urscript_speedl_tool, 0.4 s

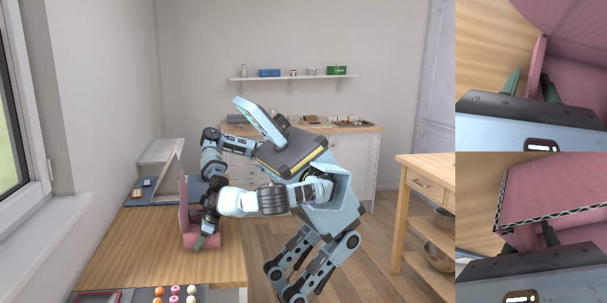R -151 747 1467, -46 89 -2, 3 -1 -100, 42. L -145 745 1243, -46 89 -2, -2 1 100, 42. Base. Camera 1567, -1 27 96, 100 3 0

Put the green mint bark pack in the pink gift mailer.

speedl(in_tool([-0.116, -0.007, -0.211, 0.01, 0.01, 0.09]), a=5) # right
rq_move(151) # right
speedl(in_tool([0.108, -0.007, -0.203, -0.05, 0.02, -0.10]), a=5) # left
rq_move(157) # left
set_base([0.000, 0.000, 0.000])
